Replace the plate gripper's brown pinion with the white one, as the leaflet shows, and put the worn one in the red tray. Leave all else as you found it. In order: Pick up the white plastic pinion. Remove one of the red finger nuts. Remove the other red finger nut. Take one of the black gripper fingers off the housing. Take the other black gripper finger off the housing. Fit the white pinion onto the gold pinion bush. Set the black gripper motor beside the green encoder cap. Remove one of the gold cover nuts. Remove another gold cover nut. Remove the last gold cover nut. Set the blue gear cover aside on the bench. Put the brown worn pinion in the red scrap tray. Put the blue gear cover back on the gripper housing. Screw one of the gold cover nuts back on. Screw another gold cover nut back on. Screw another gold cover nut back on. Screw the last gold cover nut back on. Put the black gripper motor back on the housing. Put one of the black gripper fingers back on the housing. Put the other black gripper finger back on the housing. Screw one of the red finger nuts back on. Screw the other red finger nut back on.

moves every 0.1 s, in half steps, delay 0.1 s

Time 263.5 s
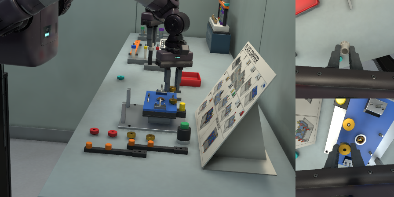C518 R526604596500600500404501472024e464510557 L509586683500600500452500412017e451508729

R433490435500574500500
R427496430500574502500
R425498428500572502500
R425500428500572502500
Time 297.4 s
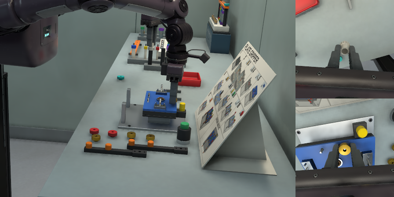C518 R527610586499600500486500401024e467524545 L509586683500600500452500412017e451508729

R498498500500426498500
R498498500500398500500
R498498500500392500500e497478518
R498498500500392498500
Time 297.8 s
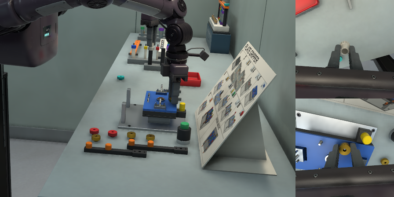C518 R527610586500600500533500406024e467521546 L509586683500600500452500412017e451508729

R498498500500392498500
R496498500500390500500
R496498500500390500500e499494510
R496498502500392500500e502504504
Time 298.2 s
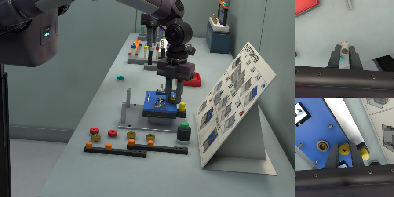C518 R527610586500600500592500461024e465516549 L509586683500600500452500412017e451508729

R496498502500392500500e502504504
R496498502502390500500e502504504
R496498502502390500500e502504502
R496498502500392500500e502504504
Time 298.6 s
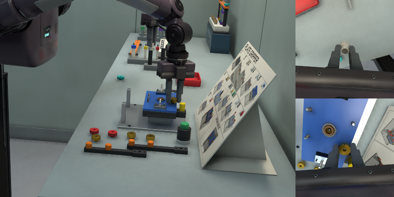C518 R528610586500600500591500542024e465515549 L509586683500600500452500412017e451508729

R496498502500392500500e504504504
R496498502502390500500e504506502
R494498500502390500500e504504502
R494498500500392500500e502504504
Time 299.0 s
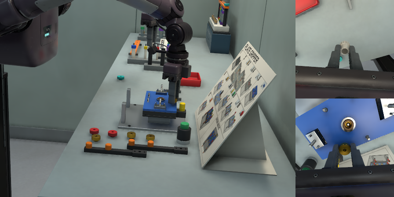C518 R528610586500600500530500596024e465515549 L509586683500600500452500412017e451508729

R494498500500392500500e504504504
R494498500500392500500e504506504
R494498500500392500500e504506504
R494498500500390500500e504504506
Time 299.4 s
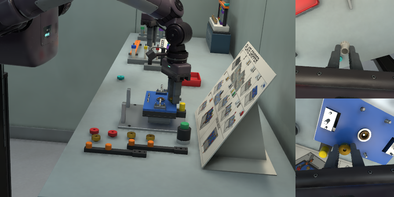C518 R528610586500600500449500586024e465515549 L509586683500600500452500412017e451508729

R496496500500390500500e504502506
R496494500500392500500e504504506
R496494500500392500500e504504506
R496492500500392500500e501498508
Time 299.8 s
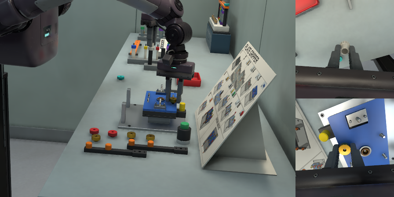C518 R528610586500600500402500520024e465515549 L509586683500600500452500412017e451508729

R496492498500392500500
R496494498500420500500
R496494498500464500500
hold
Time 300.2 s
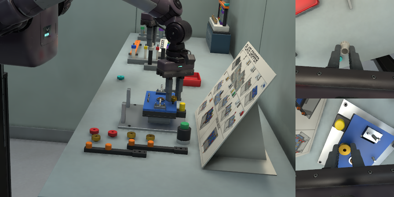C518 R527609586500600500414500448024e464512550 L509586683500600500452500412017e451508729

hold
R498494498
R498484498500504500500
R494474496500506500500
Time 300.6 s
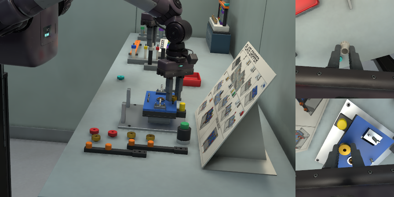C518 R527609586500600500416500445024e463512550 L509586683500600500452500412017e451508729

R485466487500508500500
R474466472500510500500
R457474453500510500500
R441484437500508500500
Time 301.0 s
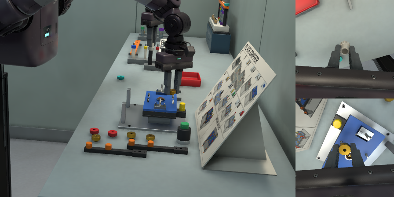C518 R525602583500600500413500450024e460508547 L509586683500600500452500412017e451508729

R433494429500508500500
R431500427500510502500
R431504427500510502500e454508424
R431508427500510500500e452522420
